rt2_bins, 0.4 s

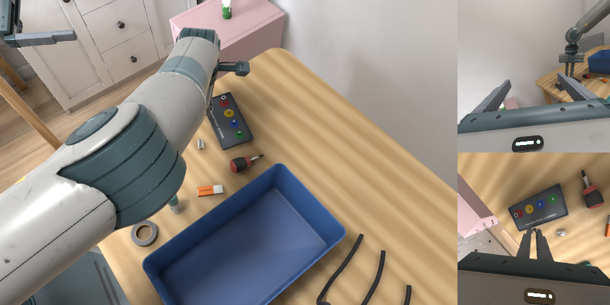R 720 106 68, 9 20 -98, -65 -73 -21, 13. L 533 378 261, 93 -37 -7, -37 -91 -17, 128. Camera 513 -372 755, 24 43 -87, 85 -52 -2

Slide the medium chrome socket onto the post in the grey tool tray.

0 143 128 126 88 95 156 255 128 128 128 128 128 128 0
